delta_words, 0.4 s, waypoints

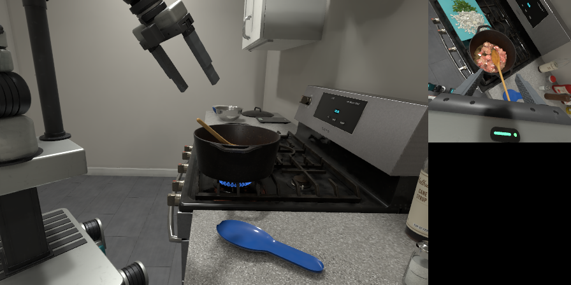R -40 31 616, 51 80 32, 75 -23 -62, 93. Camera 348, 1 28 96, 100 -3 0

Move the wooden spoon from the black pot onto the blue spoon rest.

R right 7 down 22 near 2 tipnear 22 ccw 7 tipleft 5 close 12
